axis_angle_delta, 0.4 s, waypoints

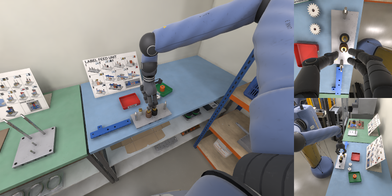R 610 -199 140, 0 1 -100, -99 -13 0, 27, tips 0 -25 177, 15 24 178, -15 24 178. Base. Camera 134 -32 675, 68 -22 -70, -32 -95 0

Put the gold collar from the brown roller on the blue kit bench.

position: 0.0 0.0 -1.1; rotation: -0.04 1.00 0.07 0.1; gripper: 2.9; thumb: 0.0 -0.1 0.0; index: 0.0 0.1 0.0; middle: 0.0 0.1 0.0
base: 0.0 0.0 0.0
